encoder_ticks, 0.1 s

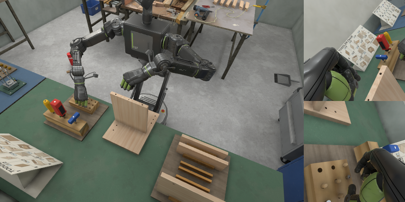R joints 60 46 -65 95 61 -56 -3, 563 -186 879, 13 -12 -98, 70 71 1, 15, tips 17 25 106, 18 66 108, 6 43 74, -10 40 66, -22 40 59. L joints 93 53 -69 102 94 -53 8, 538 131 1163, 22 -31 -92, -67 63 -38, 0, tips 21 -44 80, 18 -47 124, 6 -43 74, -10 -40 66, -22 -39 60. Torso joints 412. Base. Camera 1030 462 1778, -60 -23 -77, -41 91 6
2734,2571,1304,3126,2745,1411,2015,15,17,25,106,18,66,108,6,43,74,-10,40,66,-22,40,59,3109,2656,1262,3204,3120,1443,2136,0,21,-44,80,18,-47,124,6,-43,74,-10,-40,66,-22,-39,60,412,0,0,2048

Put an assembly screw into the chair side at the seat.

2735,2571,1305,3127,2743,1410,2018,12,17,26,106,17,64,107,6,44,74,-10,40,67,-21,39,60,3109,2657,1262,3205,3120,1443,2136,0,22,-44,80,17,-48,125,6,-43,74,-10,-40,66,-23,-39,60,412,0,0,2048
